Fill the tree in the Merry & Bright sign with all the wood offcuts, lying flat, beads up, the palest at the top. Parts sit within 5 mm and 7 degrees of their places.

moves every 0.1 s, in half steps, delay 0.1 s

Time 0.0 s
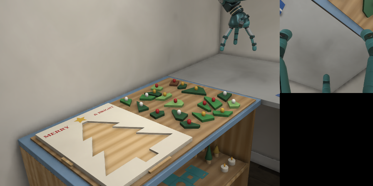C523 R610588592500600500425500566148t500416653i573542653m427542653e618511545

hold
B500500506
B500500521
R497500499 B500500540
B500500553
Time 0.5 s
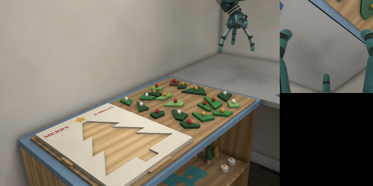C523 R605588590500600500422500563148t500416653i573542653m427542653e616511544

B500500557
R496500497 B500500551
B500500537
R504500500 B500500517
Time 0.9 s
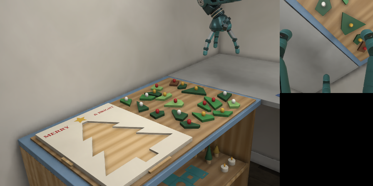C523 R583588579500600500414500550148t500416653i573542653m427542653e602511535

R508500503
B500500499
B500500502
B500500505
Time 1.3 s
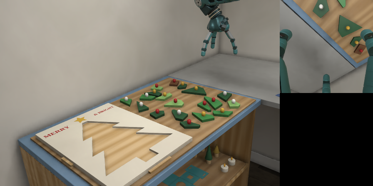C523 R582588579500600500413500549148t500416653i573542653m427542653e599510534

B500500508
B500500509
B500500510
B500500511
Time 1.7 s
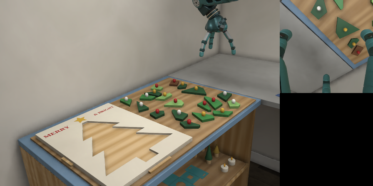C523 R579588577500600500412500547148t500416653i573542653m427542653e598510532

B500500513
B500500514
B500500515
B500500516
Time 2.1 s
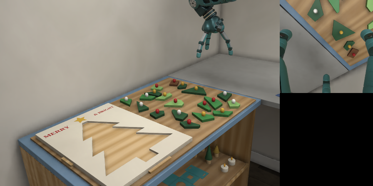C523 R575588574500600500410500543148t500416653i573542653m427542653e595510530

B500500517
B500500517
B500500517
B500500518
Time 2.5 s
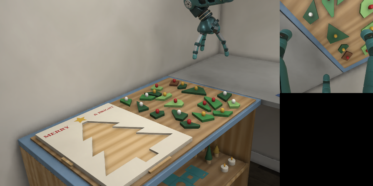C523 R570588570500600500408500540148t500416653i573542653m427542653e591510527

B500500519
B500500519
B500500518
B500500518
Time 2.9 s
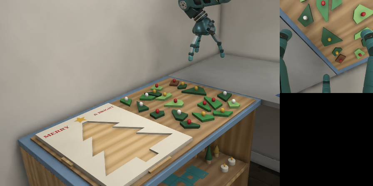C523 R563588564500600500406500534148t500416653i573542653m427542653e588510523

B500500518
B500500518
B500500517
B500500516
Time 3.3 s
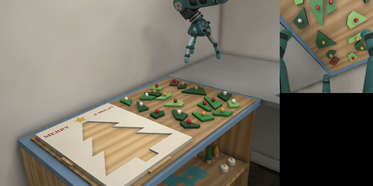C523 R557588559500600500404500529148t500416653i573542653m427542653e584510519

B500500515
B500500515
B500500514
B500500512
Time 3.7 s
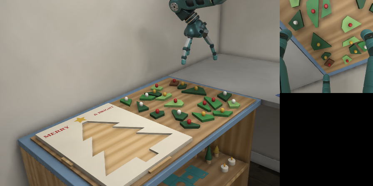C523 R552588554500600500403500525148t500416653i573542653m427542653e581510516

B500500511
B500500510
B500500508
B500500506
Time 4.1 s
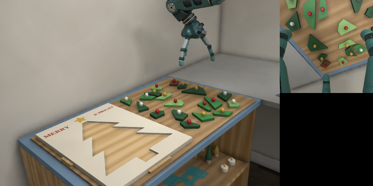C523 R549588551500600500402500522148t500416653i573542653m427542653e579510513

B500500505
B500500504
hold
hold
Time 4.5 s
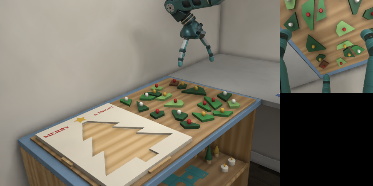C523 R548588549500600500402500521148t500416653i573542653m427542653e578510512

hold
hold
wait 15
B508500500
B520500500
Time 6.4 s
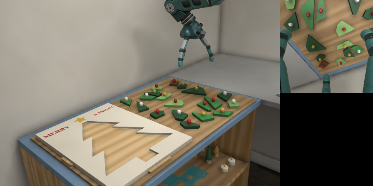C523 R548588549500600500402500521148t500416653i573542653m427542653e578510511

B528500500
B524500500
hold
hold
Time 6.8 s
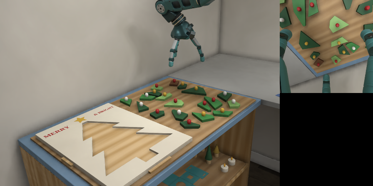C523 R538588551500600500402500521148t500416653i573542653m427542653e569510513

hold
hold
hold
hold
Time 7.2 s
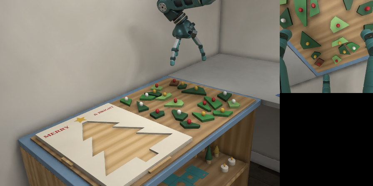C523 R540587551500600500402500521148t500416653i573542653m427542653e569510513

hold
hold
hold
hold
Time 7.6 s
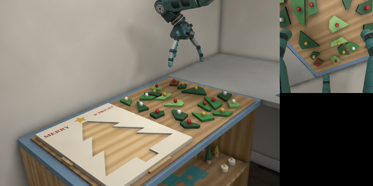C523 R538588551500600500402500521148t500416653i573542653m427542653e568510513

hold
B501500503
B502500510
B503500519
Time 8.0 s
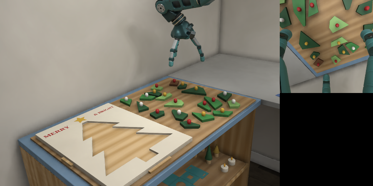C523 R538588551500600500402500520148t500416653i573542653m427542653e568510513

B505500529
R500498496 B506500538
R496500496 B508500547
B509500554
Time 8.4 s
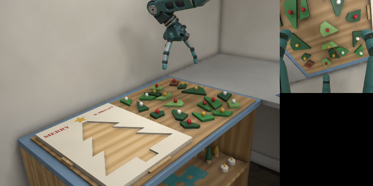C523 R530588542500600500401500513148t500416653i573542653m427542653e562510507

B511501561
B512501567
R500500498 B512501572
B513501576
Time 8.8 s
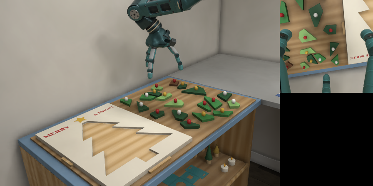C523 R509588517500600500400500493148t500416653i573542653m427542653e550511491

B514501581
B515501583
R499500497 B514501585
B514501586
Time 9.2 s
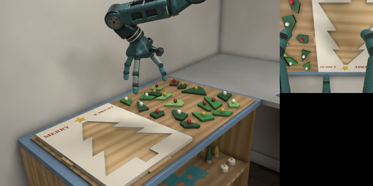C523 R492588482500600500405500470148t500416653i573542653m427542653e538511467

B515501586
B515501584
B514501581
B513501578
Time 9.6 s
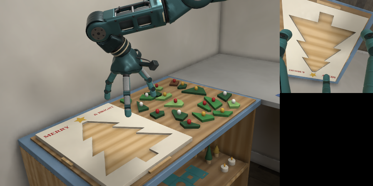C523 R485588447500600500413500450148t500416653i573542653m427542653e532510439

B512501573
B512501567
R501498501 B511501561
B509501554
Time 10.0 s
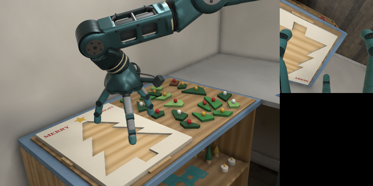C523 R485588409500600500427500431148t500416653i573542653m427542653e533510415

R498500501 B508501546
R499500503 B507501538
R500500504 B505501529
B503501520
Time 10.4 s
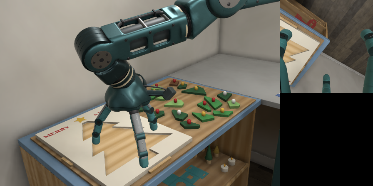C523 R489588388500600500437500422148t500416653i573542653m427542653e536511399

B502501511
R499498503 B505501503
B516501500
B531500499
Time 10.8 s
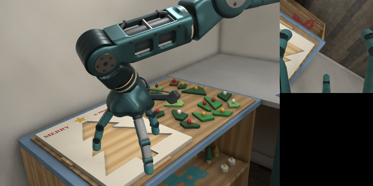C523 R490588383500600500439500421148t500416653i573542653m427542653e537510394

B540500497
B536500497
B522500498
B507500496
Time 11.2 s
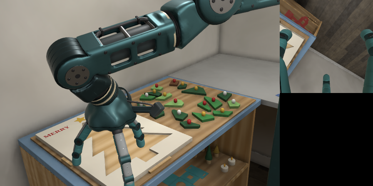C523 R481589371500600500439501420148t500416653i573542653m427542653e528510383

B500500493
B499500490
B500500484
B502500476
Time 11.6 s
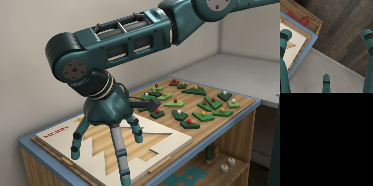C523 R479587376500600500437500422148t500416653i573542653m427542653e526510384

R490508492 B503500469
B503500462
B503500456
B503500450
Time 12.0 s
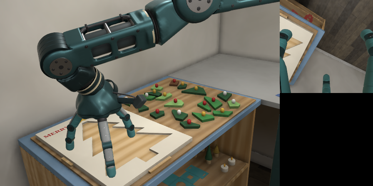C523 R472589387501600500430501429148t500416653i573542653m427542653e522510391

B504500445
B504500441
B505500436
B505500431
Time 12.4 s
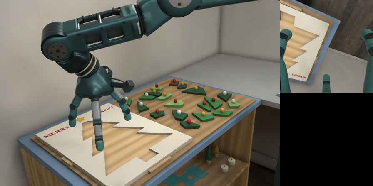C523 R467588410500600500419500441148t500416653i573542653m427542653e516510405

R502500504 B505500427
B505500423
B505500420
R500498500 B505500417
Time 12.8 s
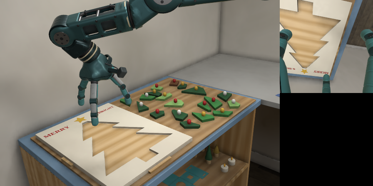C523 R465588442500600500409500459148t500416653i573542653m427542653e511510425

B506500414
B506500412
B506500411
B506500410
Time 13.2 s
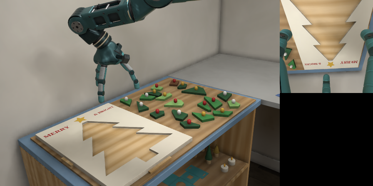C523 R470588477500600500401500483148t500416653i573542653m427542653e511510450

B507500409
R500500500 B507500409
B506500409
B506500410
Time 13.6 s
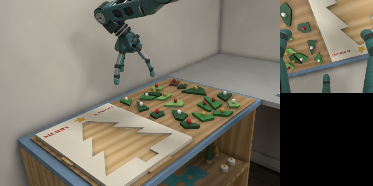C523 R483588508500600500400500505148t500416653i573542653m427542653e518510475

B506500412
B506500414
B506500416
B506500419
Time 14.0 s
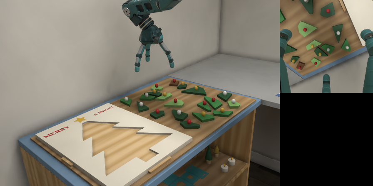C523 R508588540500600500406500533148t500416653i573542653m427542653e531511497

B506500423
B505500426
B505500431
B504500435
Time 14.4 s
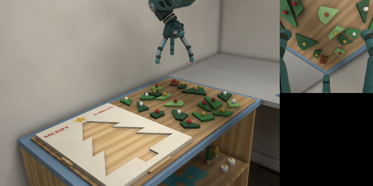C523 R533588560500600500415500553148t500416653i573542653m427542653e546511513

R499500498 B504500440
B504500445
B504500451
B504500457
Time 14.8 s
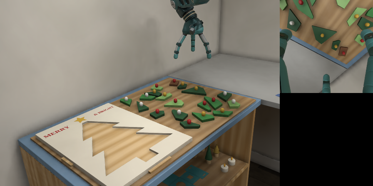C523 R555588571500600500425500566148t500416653i573542653m427542653e560510523

B503500463
R497498500 B502500469
B502500475
B502500482
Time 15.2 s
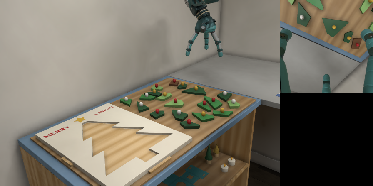C523 R569588577500600500433500574148t500416653i573542653m427542653e570510528

R497500497 B501500488
R497502500
hold
hold
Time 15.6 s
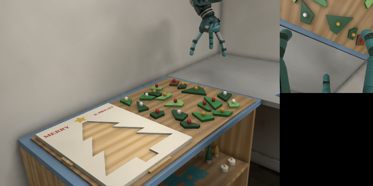C523 R573588578500600500435500576148t500416653i573542653m427542653e573510530

hold
hold
hold
E498495
E493475
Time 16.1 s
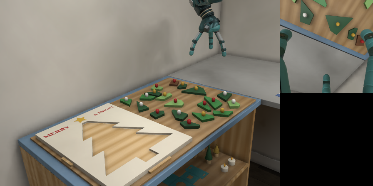C523 R572588578500600500435500576148t500416653i573542653m427542653e573511529

E485447
E479425
E479424
E484445
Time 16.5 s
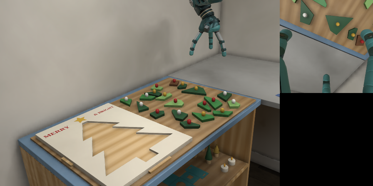C523 R572588578500600500435500576148t500416653i573542653m427542653e573511529

hold
hold
hold
hold
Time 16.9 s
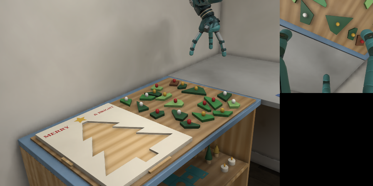C523 R572588578500600500435500576148t500416653i573542653m427542653e573511529

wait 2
R499502504503500500500t500502500i498499500m502499500
R497502509504502501500t500508500i493496500m507496500
R495506514509504503500t500512500i490494500m510494500
R493508519511506503500t500511500i490495500m510495500
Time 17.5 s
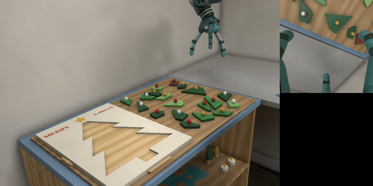C523 R572589579499600502435498576140t500421653i568539653m432539653e573511529

R495504514510506501500t500508500i491495500m509495500
R497502506t500505500i491495500m509495500
Rt500505500i491495500m509495500
Rt500506500i491495500m509495500
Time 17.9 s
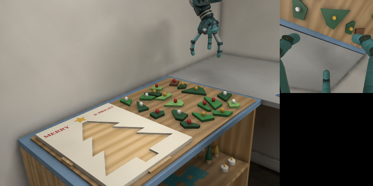C523 R571590581499600507438494578115t500432653i556532653m444532653e573510530

Rt500507500i490495500m509495500
Rt500508500i490494500m510494500
Rt500508500i490494500m510494500
Rt500508500i490494500m510494500
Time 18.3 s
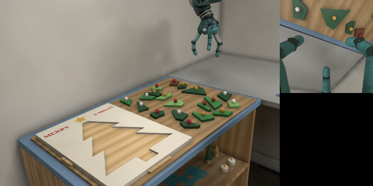C523 R571590581499600507438494578092t500441653i545526653m455526653e573510530

Rt500508500i490494500m510494500
Rt500508500i489494500m511494500
Rt500510500i489494500m511494500
Rt500512500i489494500m511494500
